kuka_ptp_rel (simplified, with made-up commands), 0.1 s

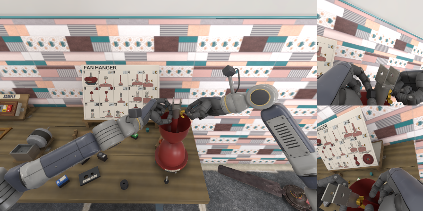R joints 47 67 -54 94 86 -76 65, 527 -97 1039, -18 85 -50, 94 0 -34, 6, tips 17 31 106, 18 61 108, 7 44 65, -10 42 58, -22 41 52. L joints 41 67 -82 107 30 -27 96, 534 -50 1040, 17 -88 -43, -94 -1 -35, 5, tips 19 -33 106, 20 -59 108, 6 -45 63, -10 -43 56, -22 -42 51. Torso joints 502. Base. Head 0 36. Camera 121 0 1379, 81 0 -59, 0 -100 0

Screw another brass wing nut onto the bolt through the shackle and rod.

R: PTP_REL {A1 2.02, A2 -5.02, A3 -0.41, A4 3.11, A5 -2.65, A6 6.13, A7 -8.54}
R: GRIP(6.2)
R: SET_middle({middle_x 0.0, middle_y 0.0, middle_z 1.4})
R: SET_ring({ring_x 0.2, ring_y -0.3, ring_z 1.3})
R: SET_little({little_x 0.4, little_y -0.4, little_z 1.4})
L: PTP_REL {A1 -0.78, A2 4.67, A3 0.35, A4 -1.90, A5 11.93, A6 -2.67, A7 -0.20}
L: GRIP(0.0)
